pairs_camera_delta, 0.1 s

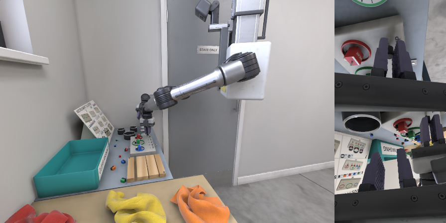R -206 45 1169, -14 84 -52, 98 3 -22, 23. L -139 146 1083, 1 98 22, 99 3 -17, 11. Base. Camera 1292, -1 -98 -22

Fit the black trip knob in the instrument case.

R: position x=+0 y=+0 z=+0 rotation rx=+0.0 ry=+0.1 rz=+0.0 | L: position x=+0 y=+6 z=+1 grip=-11 | base forward=+0 left=+0 turn_left=+0.0
